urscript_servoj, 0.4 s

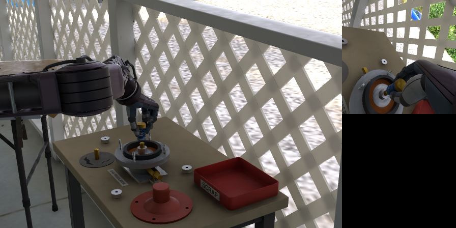R joints 113 66 -120 114 65 -52 53, 509 -256 112, 0 0 -100, 100 9 0, 15, tips 13 26 104, 20 55 105, 5 53 105, -8 35 48, -18 34 44. Torso joints 627. Base. Camera -300 -1114 613, 68 64 -36, 67 -74 -3
servoj([1.9666, 1.1566, -2.0904, 1.9902, 1.1349, -0.9134, 0.9189])
rq_move(207)
set_thumb([0.013, 0.026, 0.104])
set_index([0.020, 0.055, 0.105])
set_middle([0.005, 0.053, 0.105])
set_ring([-0.008, 0.035, 0.048])
set_little([-0.018, 0.034, 0.044])
set_torso([0.627])
set_base([0.000, 0.000, 0.0000])

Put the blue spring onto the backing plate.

servoj([1.9612, 1.1599, -2.0918, 1.9951, 1.1257, -0.9117, 0.9244])
rq_move(253)
set_thumb([0.014, 0.037, 0.101])
set_index([0.019, 0.049, 0.103])
set_middle([0.005, 0.048, 0.103])
set_ring([-0.008, 0.034, 0.048])
set_little([-0.017, 0.033, 0.044])
set_base([0.000, 0.000, -0.0001])
